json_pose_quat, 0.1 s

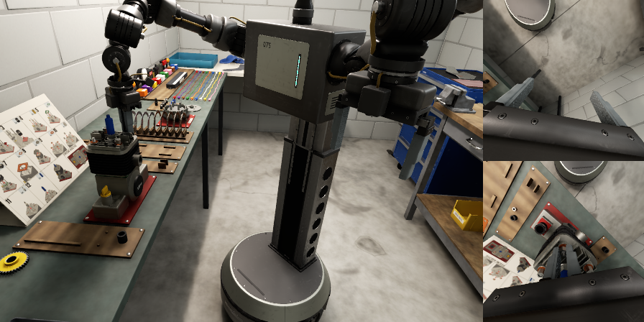R 577 -195 1065, 0 0 -100, -17 98 0, 12. L 440 486 1226, 0 0 -100, 0 100 0, 110. Base. Camera 878 670 1442, -58 -65 -49, -76 65 5
{"right": {"position": [0.577, -0.195, 1.065], "rotation": [0.000, 0.087, -0.996, 0.000], "gripper": 0.012}, "left": {"position": [0.440, 0.486, 1.226], "rotation": [0.000, 0.000, 1.000, 0.000], "gripper": 0.110}, "base": [0.000, 0.000, 0.000]}

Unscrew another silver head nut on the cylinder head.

{"right": {"rotation": [0.000, 0.327, -0.945, 0.000], "gripper": 0.000}}
